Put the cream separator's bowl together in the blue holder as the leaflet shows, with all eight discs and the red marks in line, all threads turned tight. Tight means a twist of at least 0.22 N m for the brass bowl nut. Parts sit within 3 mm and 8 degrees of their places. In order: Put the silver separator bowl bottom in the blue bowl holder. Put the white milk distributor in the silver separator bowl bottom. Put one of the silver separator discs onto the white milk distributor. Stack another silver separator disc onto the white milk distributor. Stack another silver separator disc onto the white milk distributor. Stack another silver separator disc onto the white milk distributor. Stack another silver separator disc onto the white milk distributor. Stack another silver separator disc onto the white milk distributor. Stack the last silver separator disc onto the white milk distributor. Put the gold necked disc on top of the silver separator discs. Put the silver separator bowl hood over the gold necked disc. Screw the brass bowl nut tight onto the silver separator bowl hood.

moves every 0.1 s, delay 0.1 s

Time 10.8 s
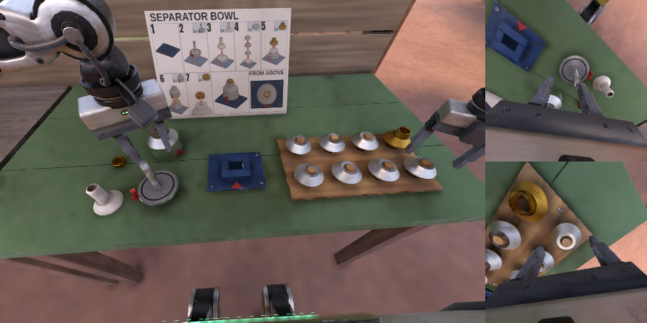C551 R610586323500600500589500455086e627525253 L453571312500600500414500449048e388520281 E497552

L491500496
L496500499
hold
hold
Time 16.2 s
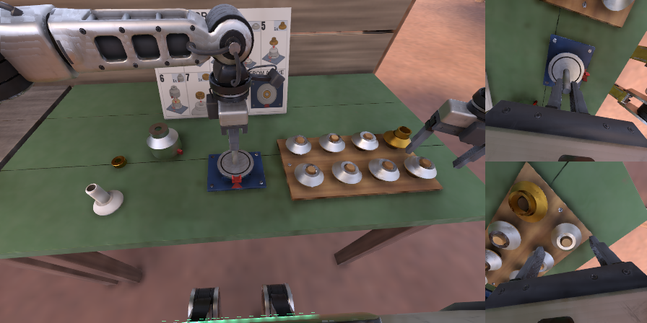C551 R610586323500600500589500455086e627525253 L494579326500600500512500401029e425521304 E497552

hold
hold
hold
L500489500
L498477500500500500524
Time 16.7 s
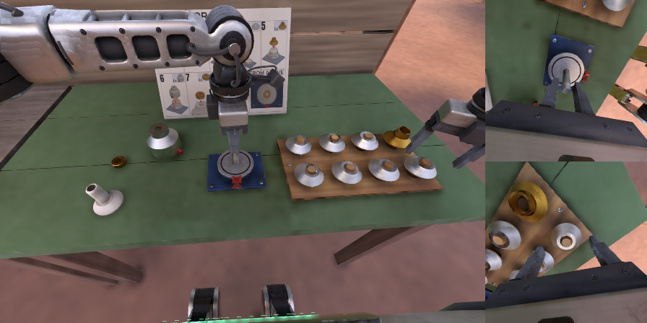C551 R610586323500600500589500455086e627525253 L494577326500600500512500401028e425520303 E497552

L488468496
L475467492
L461479488
L452494485
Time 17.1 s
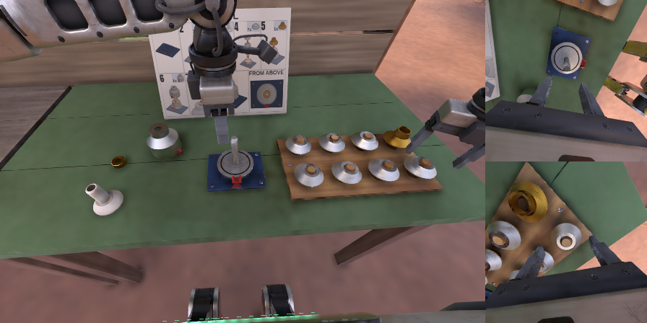C551 R610586323500600500589500455086e627525253 L484565323500600501512500401052e415514300 E497552

L449505484
L449510484
L449513484
L449513484e457507464
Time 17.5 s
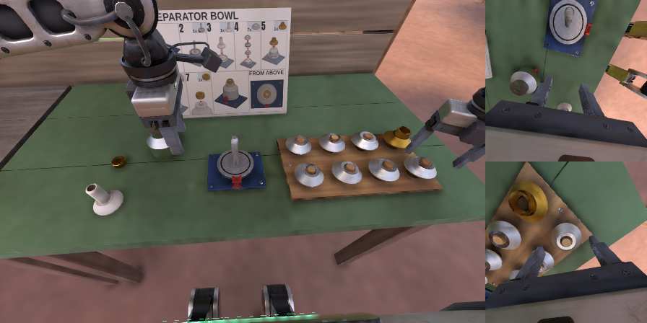C551 R610586323500600500589500455086e627525253 L462569316500600500512500401052e395518288 E497552

L449513485
L449513485
L449513484
L450512484
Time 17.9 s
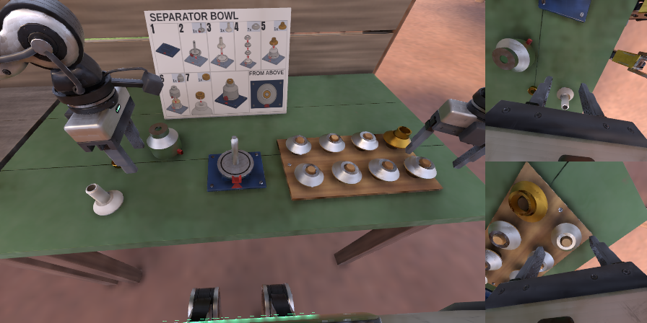C551 R610586323500600500589500455086e627525253 L442573310501600500512500401052e383521274 E497552

L451513484
L453514486
L464515489
L478514493
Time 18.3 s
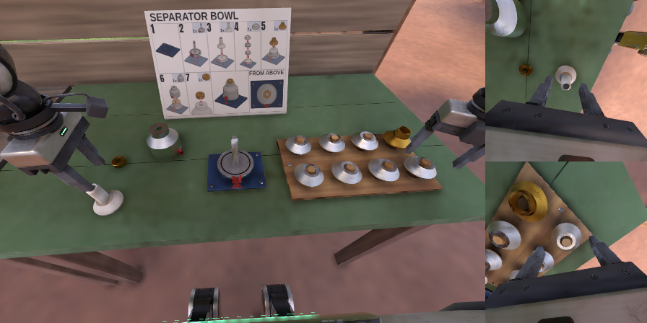C551 R610586323500600500589500455086e627525253 L421580303501600500512500401052e372526250 E497552

L490510497
L497506500
L500503500
hold
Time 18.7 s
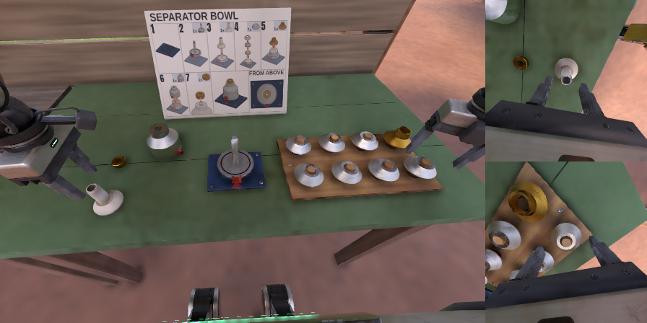C551 R610586323500600500589500455086e627525253 L418583302500600500512500401052e371526248 E497552

L500501500
hold
L500500500
hold
L500501500
L500511500
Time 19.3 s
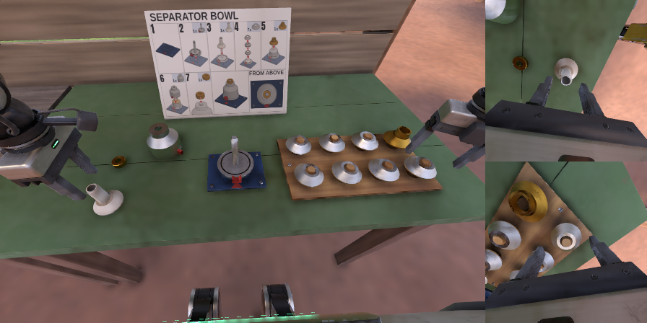C551 R610586323500600500589500455086e627525253 L418583302500600500512500401052e371526248 E497552

L500521499
L500525499
L500522500
L500515500
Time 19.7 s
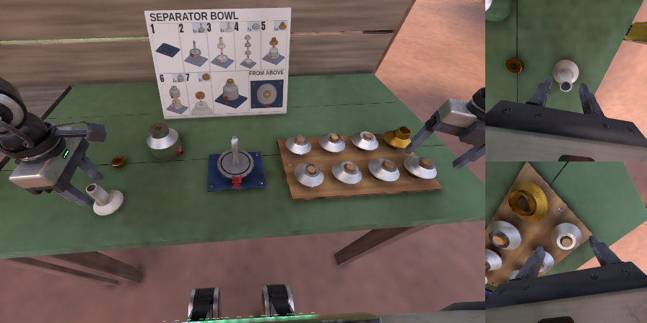C551 R610586323500600500589500455086e627525253 L418592302500600500512500401052e371528248 E497552

L500507500
L500502500
hold
L500500500500500500462
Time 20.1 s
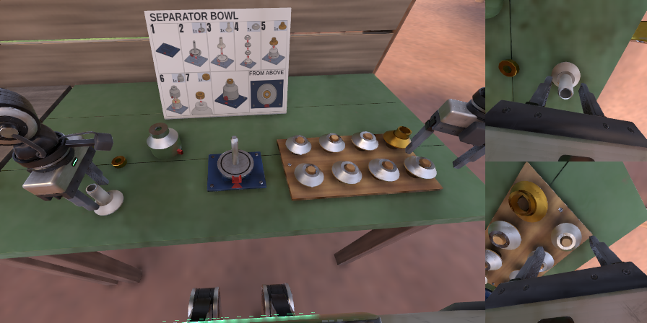C551 R610586323500600500589500455086e627525253 L418595302500600500512500401052e371529249 E497552

hold
hold
hold
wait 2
L502489501
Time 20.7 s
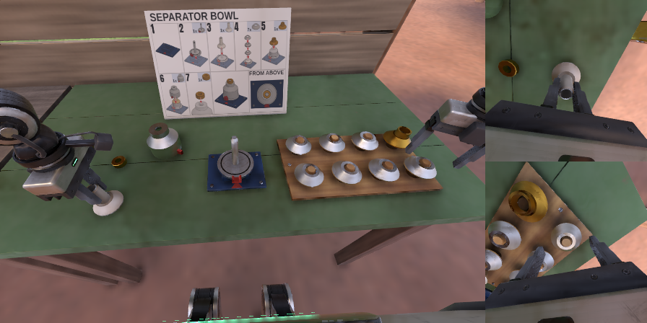C551 R610586323500600500589500455086e627525253 L418595302500600500512500401025e371529249 E497552

L505478502
Re499500500 L518470506e504490516
L532468510
L541471513
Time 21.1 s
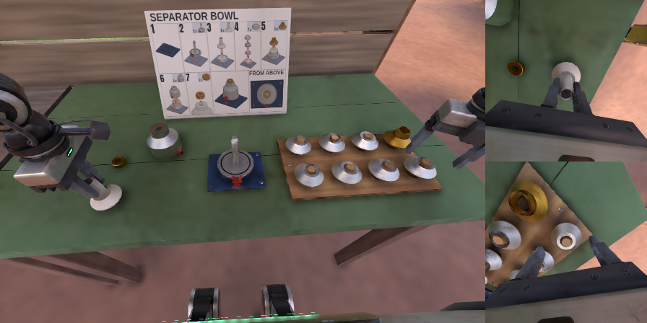C551 R610586323500600500589500455086e627525254 L422587303500600500512500401025e372527251 E497552

L546476514
L548479515
L549480515e528487544
L549480515e533485542
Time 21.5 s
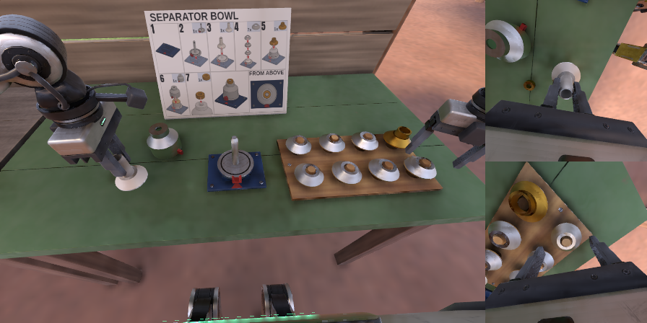C551 R610586323500600500589500455086e627525253 L440576309500600500512500401025e380523270 E497552

L548480515e537485539
L548480515
L549479515
L549480514
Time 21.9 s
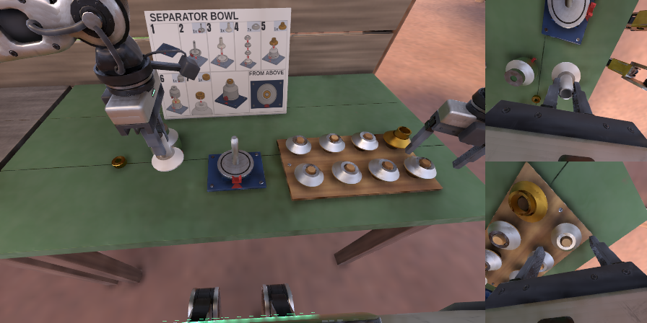C551 R610586323500600500589500455086e627525253 L464566317500600500512500401025e400515291 E497552

L549481515
L549485515
L547491515
L537499511
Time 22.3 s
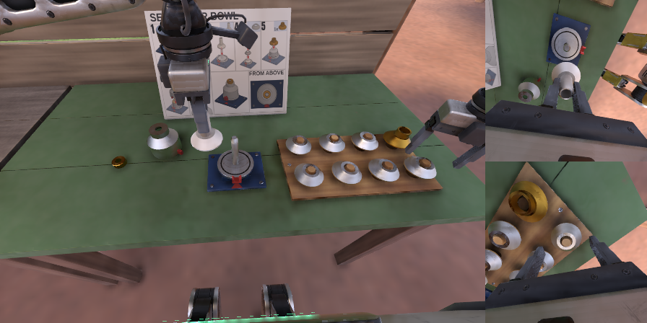C551 R610586323500600500589500455086e627525253 L483560323500600500512500401025e415512299 E497552

L525504508
L511506504
L503505502
L500503500
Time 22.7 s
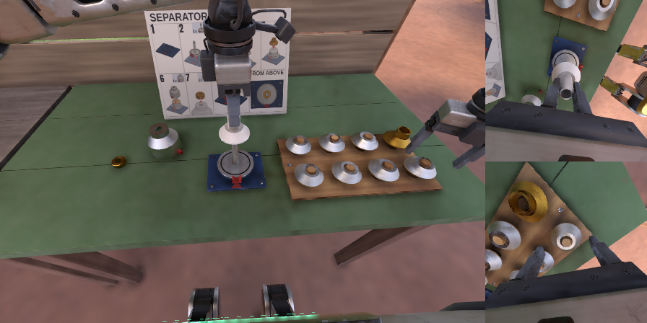C551 R610586323500600500589500455086e627525253 L494560326500600500512500401025e426512303 E497552

L499502500
hold
hold
hold
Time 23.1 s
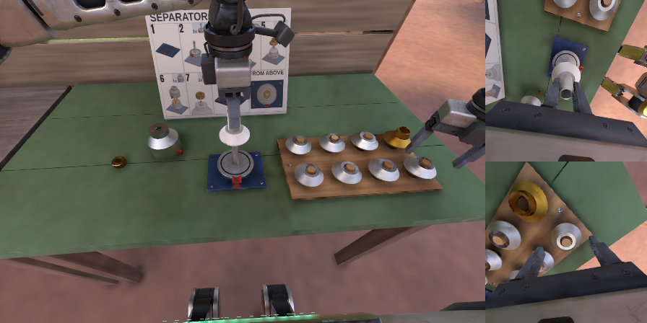C551 R610586323500600500589500455086e627525253 L494561326500600500512500401025e426512303 E497552

L500507500
L500517500
L499527500
R500501500 L499533500
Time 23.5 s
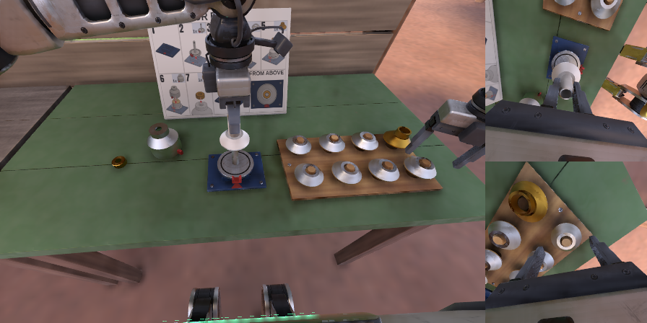C551 R610586323500600500589500455086e627525253 L494566326500600500512500401025e426514303 E497552

R500509500 L500537500
R500517500 L500535500
R501520500 L500528500
R501518500 L500519500
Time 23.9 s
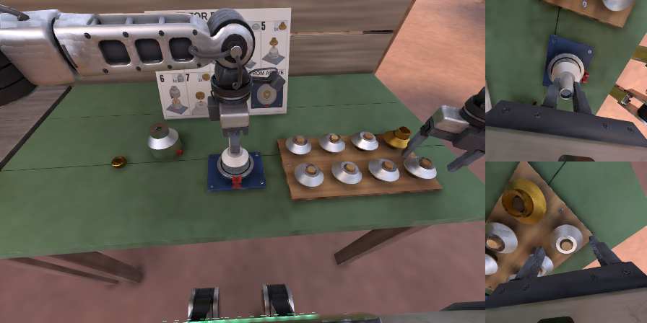C551 R610592323500600500589500455086e627526254 L494582326500600500512500401025e426523304 E497552

R500512500 L500511500
R500506500 L500505500e500500500
R500502500 L500502500e501496500
Le500499500
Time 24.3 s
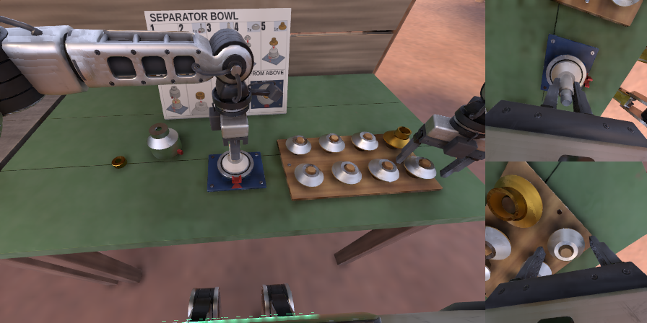C551 R610596323500600500589500455086e627526255 L494586326500600500512500401025e426524304 E497552

hold
R500499500500500500473 L500500500500500500513
hold
R500500500
